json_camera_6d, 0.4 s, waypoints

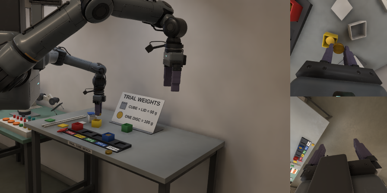R 96 -40 1077, -5 98 20, 19 21 -96, 94. L -307 105 1917, -5 98 21, 15 -20 97, 35. Base. Camera 595, 5 -98 -20
{"right": {"position": [0.096, -0.040, 1.077], "rotation": [0.981, 0.010, 0.192, 0.186, 0.211, -0.960], "gripper": 0.094}, "left": {"position": [-0.307, 0.105, 1.917], "rotation": [-0.988, -0.079, 0.135, 0.148, -0.200, 0.969], "gripper": 0.035}, "base": [0.000, 0.000, 0.000]}

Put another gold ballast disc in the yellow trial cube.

{"right": {"position": [0.096, -0.040, 1.077], "rotation": [0.981, 0.009, 0.192, 0.186, 0.210, -0.960], "gripper": 0.094}, "left": {"position": [-0.313, 0.121, 1.888], "rotation": [-0.969, -0.096, 0.227, 0.242, -0.184, 0.953], "gripper": 0.000}, "base": [0.000, 0.000, 0.000]}
